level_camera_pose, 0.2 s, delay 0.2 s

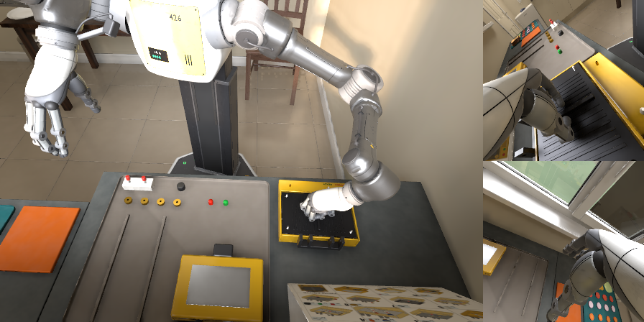R -319 393 412, 0 100 0, -30 0 -95, 104, tips 9 -10 133, 25 112 135, 7 113 135, -11 113 131. L 228 782 438, 1 100 2, 100 -1 -4, 9, tips 17 -33 122, 18 -70 123, 7 -47 80, -11 -44 71. Base. Camera 836, 0 77 64, 100 0 0
R420598353500600500470500405104t500500500i500500500m500500500r500500500 L557695359501600502600499496009t500500500i500500500m500500500r500500500 B500500500

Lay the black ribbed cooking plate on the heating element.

L557687360501600502600499496009i500501501
